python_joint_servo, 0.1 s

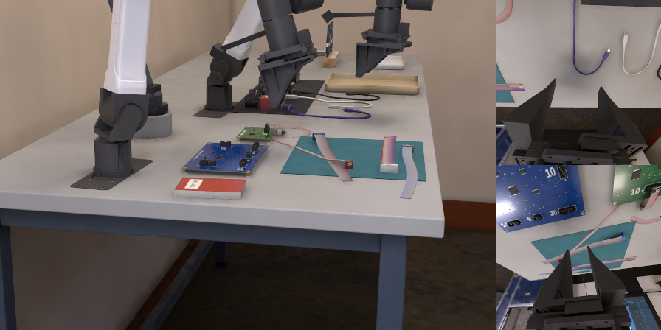R joints 46 7 101 61 102 41, 287 -75 100, 28 0 -96, -7 100 -2, 32. L joints 1 28 73 82 90 -4, 399 296 111, -5 1 -100, 9 100 0, 75. Camera 644 -1554 378, -26 93 -26, 96 27 1
right.servo_j([0.800, 0.121, 1.763, 1.057, 1.774, 0.707])
right.gripper.move(0.032)
left.servo_j([0.024, 0.483, 1.271, 1.435, 1.576, -0.068])
left.gripper.move(0.075)

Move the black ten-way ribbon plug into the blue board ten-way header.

right.servo_j([0.970, 0.176, 1.742, 1.034, 1.853, 0.860])
